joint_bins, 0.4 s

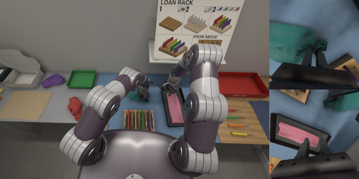R joints 2 46 12 97 1 24 48, 476 -199 943, 1 1 -100, 77 64 1, 34. L joints -27 61 33 56 -1 29 158, 473 -23 827, 1 0 -100, -77 -64 -1, 18. Torso joints 813. Base. Head 5 57. Camera 14 4 1676, 54 4 -84, 8 -100 0

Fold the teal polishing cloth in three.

128 128 128 128 128 128 128 93 128 127 128 129 128 127 128 50 128 128 128 128 128 128
